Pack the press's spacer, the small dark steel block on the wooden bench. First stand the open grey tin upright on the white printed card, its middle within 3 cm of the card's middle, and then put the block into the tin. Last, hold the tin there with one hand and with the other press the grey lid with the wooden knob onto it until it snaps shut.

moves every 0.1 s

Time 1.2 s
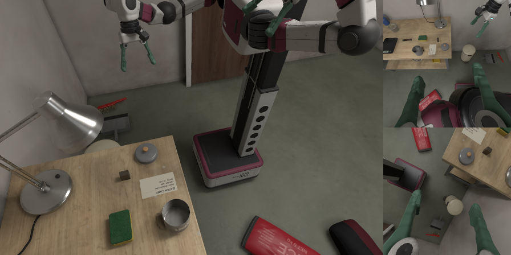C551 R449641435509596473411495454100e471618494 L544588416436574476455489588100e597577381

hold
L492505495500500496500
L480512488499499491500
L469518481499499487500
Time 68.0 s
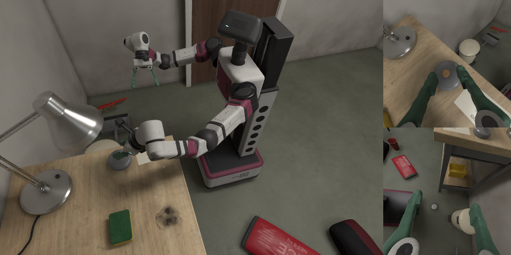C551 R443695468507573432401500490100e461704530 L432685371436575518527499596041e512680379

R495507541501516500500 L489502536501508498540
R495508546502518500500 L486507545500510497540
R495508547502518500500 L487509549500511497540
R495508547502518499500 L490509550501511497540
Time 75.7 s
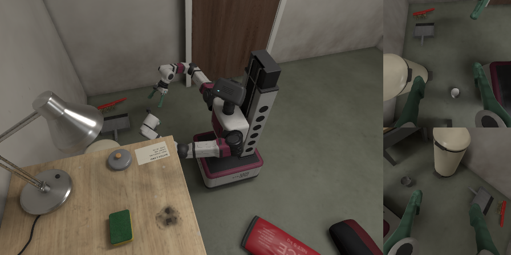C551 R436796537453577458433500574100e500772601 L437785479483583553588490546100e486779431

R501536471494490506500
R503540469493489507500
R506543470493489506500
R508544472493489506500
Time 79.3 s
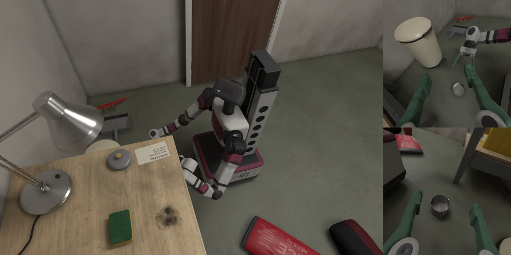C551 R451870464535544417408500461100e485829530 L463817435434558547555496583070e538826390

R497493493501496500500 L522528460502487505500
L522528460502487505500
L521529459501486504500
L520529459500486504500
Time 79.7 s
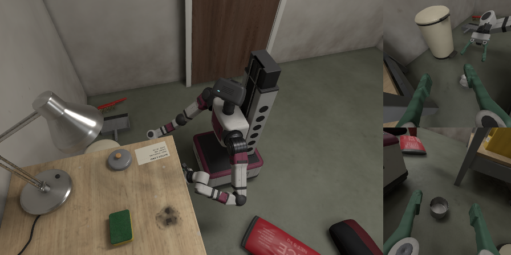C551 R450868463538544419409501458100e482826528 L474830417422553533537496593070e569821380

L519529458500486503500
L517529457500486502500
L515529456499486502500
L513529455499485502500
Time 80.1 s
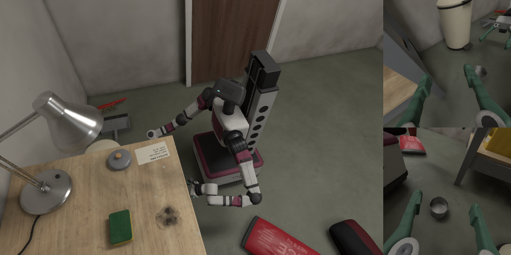C551 R450868463538544419409501458100e482826528 L482843398415550516517498598070e588816381

L510529454499485501500
L508529454499486500500
L505530453499486499500
L503530453500486499500
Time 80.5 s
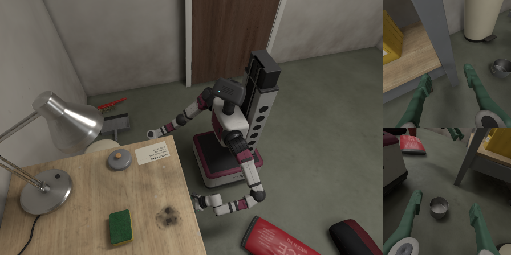C551 R450868463538544419409501458100e482826528 L486856377413550497496499600070e592818385

L502529453500486498500
L501529453499486497500
L501528456500486497500
L502525460501487497500
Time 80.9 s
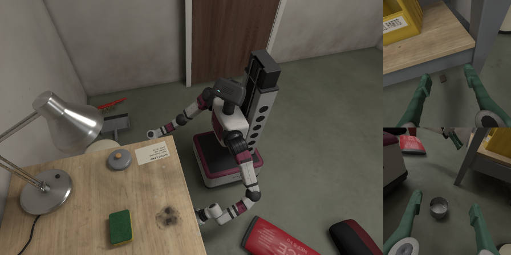C551 R450868463538545419409501458100e482826528 L487868357418553480476500597070e587823387

L502520468500490497500
L501515477500493498500
L499509488500496499500
hold
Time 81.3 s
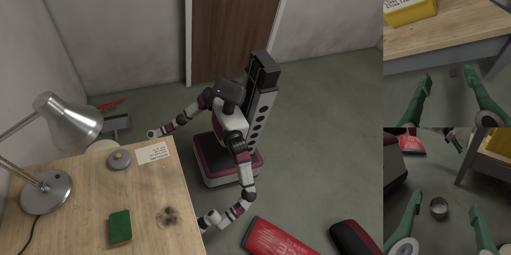C551 R450868463538545419409501458100e482826528 L488875346422556471465500594070e582826388

hold
L500500500
hold
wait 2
R500503500e500504500 L499503500e499503500
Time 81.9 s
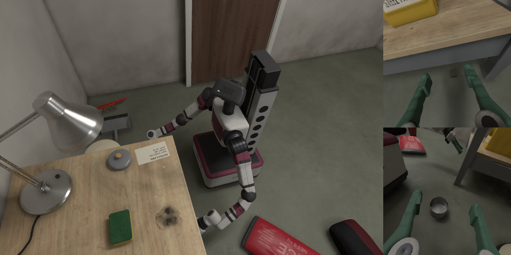C551 R450868463538544419409501458100e482826528 L488875346422556471465501594070e581826388

R500509500e500510500 L499509500e500509500
R500516500e500517500 L500516500e500516500
R500522500e500520500 L500522500e500521501
R500526500e498519498 L500526500e498525503
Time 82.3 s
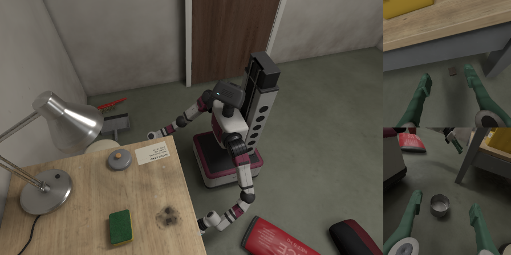C551 R451875463538544419409501458100e482832528 L488882346423556471465500594070e581833388

R500525500e498518498 L500525500e498524503
R500521500e500519500 L500521500e499521501
R500519500e500520500 L500519500e500519500
R500519500e500520500 L500519500e500519500
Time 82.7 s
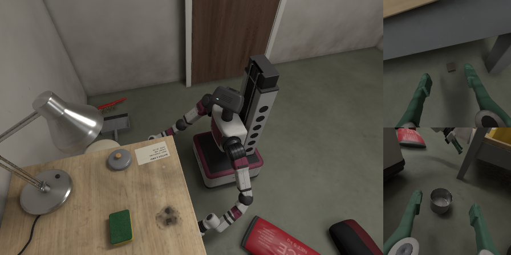C551 R451886463538544419409501458100e482841528 L488892346422556471465500594070e581843389

R500520500e500520500 L500519500e500519500
R500519500e500520500 L500519500e500519499
R500519500e500520500 L500520499e500520500
R500519500e500520500 L500520500e500520500
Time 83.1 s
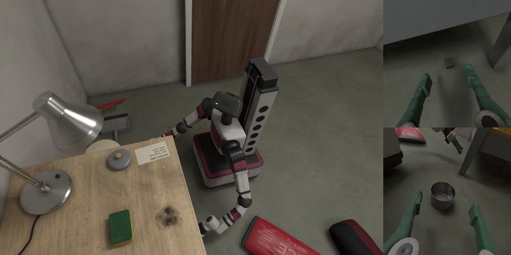C551 R451895463538544419409501458100e482850528 L488901346422556471465501594070e580852389

R499519500e500520500 L500519500e501519499
R500519500e500521500 L500518500e501519498
R500516500e502522502 L500516500e502517497
R500510500e503519502 L500510500e503512496
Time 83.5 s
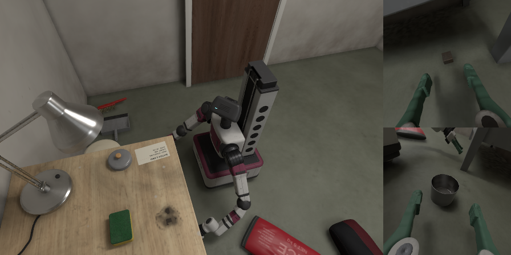C551 R451903463538544419409501458100e482859528 L488909346422556471465500594070e581860388

R500504500 L500504500
R500501500
hold
hold
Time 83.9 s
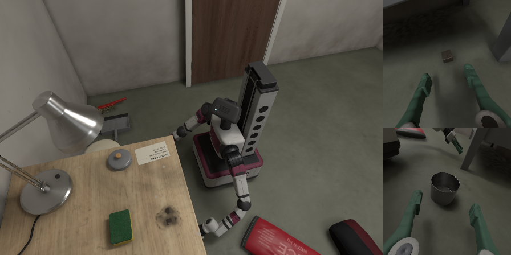C551 R450904463538544419409501458100e482861528 L488910346422556471465501594070e581861387

hold
R507507489499499500500 L489506496499501503484
R514515477499497501500 L477512493499502505500
R517518474 L473515492498502506500
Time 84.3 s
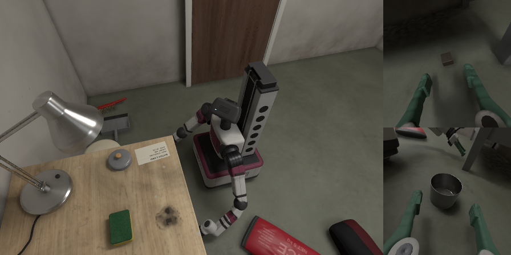C551 R454907458539544419410500456100e482861524 L483913344420553472467499594070e575866391

R516516476 L472513491498502506500
R513515481500500500500 L473512491498501504500
R509511486 L474509492
R504505493 L479507494
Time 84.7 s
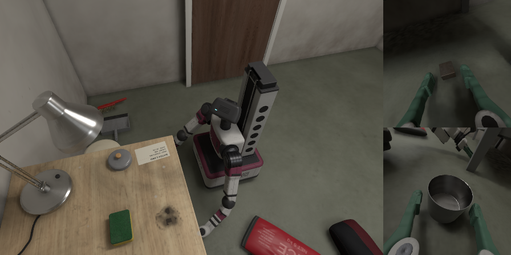C551 R460913449540543419410500455100e483859517 L471918340416547473469500595054e557869394

R501501498 L485504495
L492502497
hold
hold
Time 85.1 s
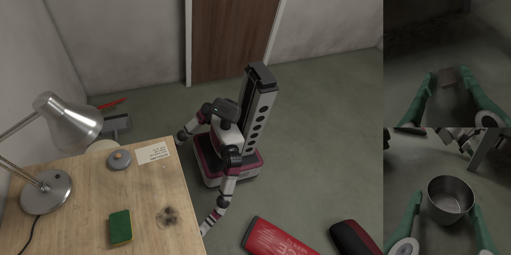C551 R460914448540544419410499456100e483860517 L467919339416547473469500595054e550869394

L500500500
R500500500500500500479 L500500500500500500460
L500500500500500500460
L500500500500500500460
hold
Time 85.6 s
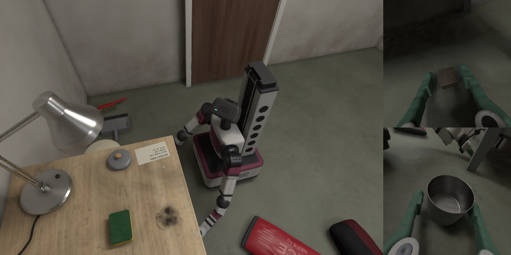C551 R460914448540544419410500456092e483859517 L467919339416547473469500595053e551869394

L500500500500500500460
L500500500500500500460
L500499500500500500462
R500500500500500500495
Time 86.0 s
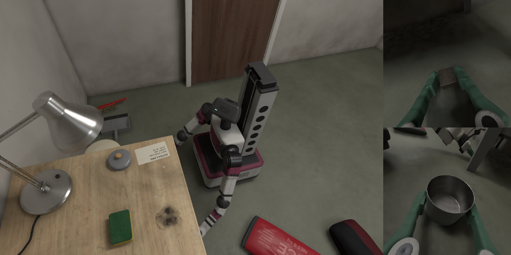C551 R460914448540544419410500456083e483860517 L467919339416547473469500595032e551869394

hold
hold
hold
hold
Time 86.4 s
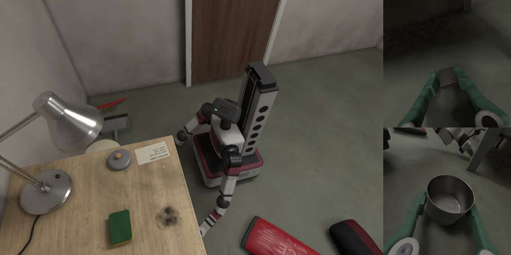C551 R460914448540544419410500456083e483859517 L467919339416547473469500595031e551869394

hold
hold
hold
hold
R491485501 L509491503
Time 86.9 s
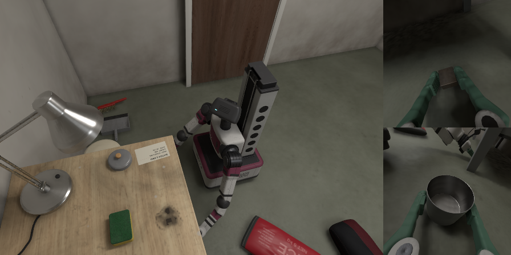C551 R460914448540544419410500456083e483859517 L467919339416547473469500595031e551869394

R482468502500501500500 L520483506
R478457498499502500500 L533483510
R476454494499503499500 L542487514
R475452492499503499500 L543489514
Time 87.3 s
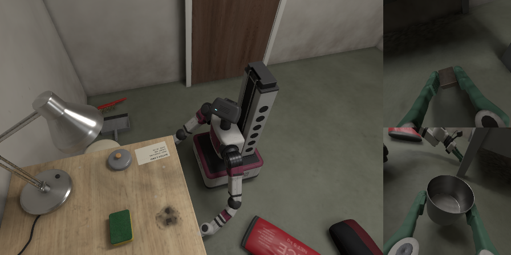C551 R450897448537544418409500458083e481858519 L481913343417548472468500595031e572868393

R477452490499504500500 L539490512500501500500
R487452487499505500500 L531490508501501497500
R498451484499505500500 L523489504502501494500
R504451482498504499500 L520487501504502490500
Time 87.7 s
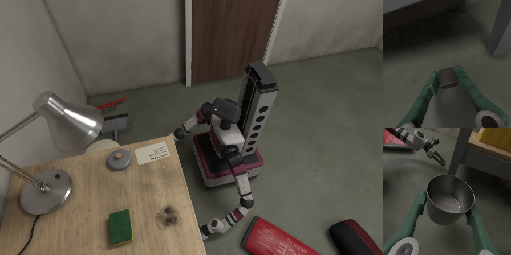C551 R445875442532544416406500465083e478855518 L495909347419552473469500595031e588862391

R506450480498504499500 L520485499505503486500
R507449480498505500500 L522483498505503484500
R507450480499505500500 L523482498505502483500
R507450480499505499500 L523482498505502482500
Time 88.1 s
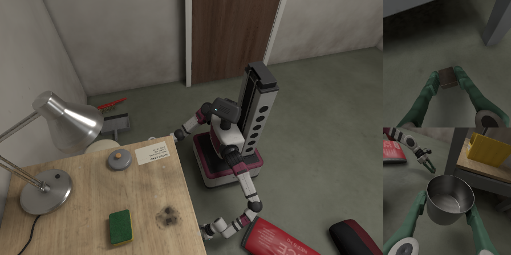C551 R447853433525542413404500472083e478852513 L504902347432571481472500596031e594842378

R507450480498505499500 L523483498505502482500
R506449481498505500500 L522482498504502483500
R506449481499505500500 L522482498504502483500
R507449480499505500500 L523482498504502482500
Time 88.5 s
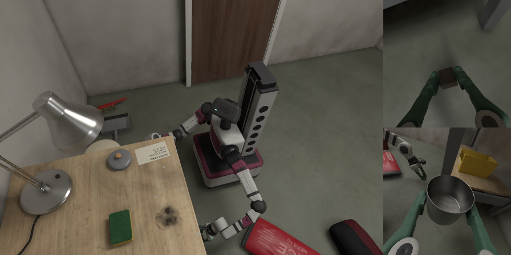C551 R450830424519541411402500480083e474843506 L514894346452587488475500597031e592822370

R507450480498505500500 L523481498504502483500
R506453482498504500500 L521482498504502484500
R505458484499504500500 L519485498503502486500
R505466487499504500500 L515487498502502489500
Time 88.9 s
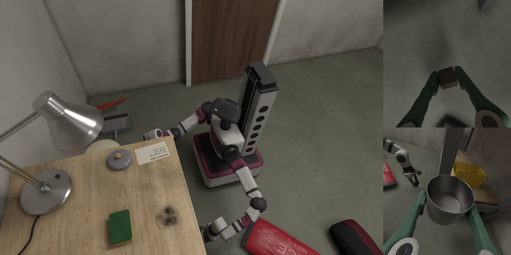C551 R453810416513540409401500486083e471830500 L523887345474596494478500598031e588807367

R504474491 L511490498502501491500
R501486496499501500500 L506494499
R500495499
hold
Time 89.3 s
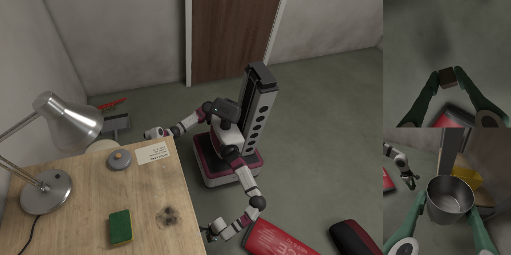C551 R454803413511539409401500489083e470824498 L527884345482598496479500598031e586803367

hold
hold
R500497500 L500496500e499499500
R500493500 L500493500e499495500
R500490501e500490500 L500489500e500491500
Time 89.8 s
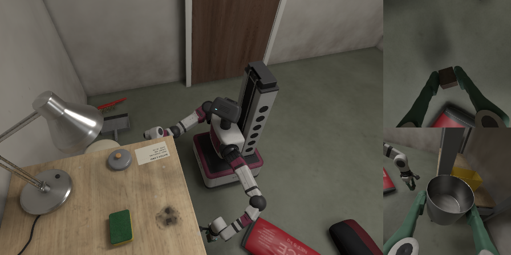C551 R454801413511539409401500488083e471823498 L527883345482598496479500598031e586802367

R500487501e500488500 L500486500e500487500
R500483501e500485500 L500483500e500484500
R500481500e500482500 L500481500e499482500
R500478500e500479500 L500478500e499478500
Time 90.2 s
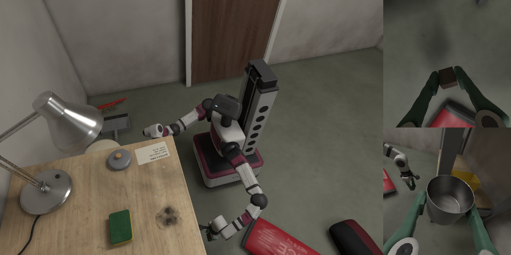C551 R454794413511539409401500488083e471816498 L526876345482598496479500598031e586795367

R500476501e499477500 L500476501e498473500
R500473501e499475500 L500473501e495466500
R500474500e499475500 L501473500e495466500
R501476500e500477500 L501476500e498473500
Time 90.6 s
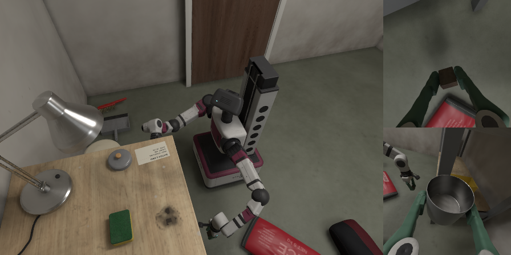C551 R454783413511539409401500488083e470805498 L527865345482598496479500598031e584781367

R500477500e500478500 L500477500e499477500
R500478500e500479500 L500478500e500480500
R500479501e500480500 L500478500e500481500
R500479501e500480500 L500478500e500481500
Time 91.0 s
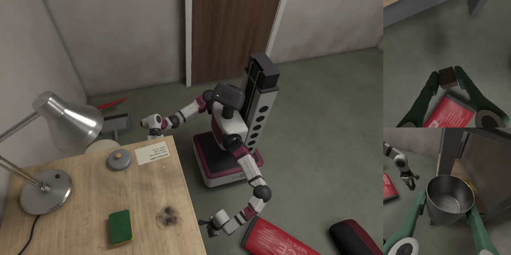C551 R454773413511539409401500488083e470795498 L526855345482598496479500598031e585772367

R500477500e500478500 L500476500e498475500
R501476500e500477500 L500476500e498474500
R501478501e500479500 L500478501e501481500
R500479501e500479500 L500479500e501481500
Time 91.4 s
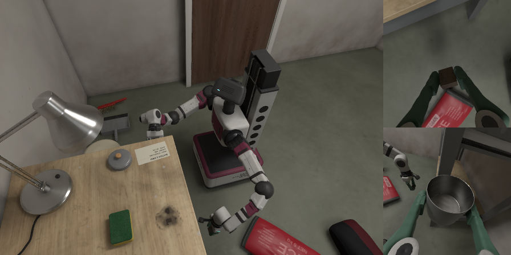C551 R454763413511539409401500488083e470785498 L526845345482598496479500598031e585762367

R500478500e500478500 L500477500e498476500
R500478500e500479500 L500478500e500479500
R500478501e500479500 L500478500e499479500
R500479500e500480500 L500479500e499479500
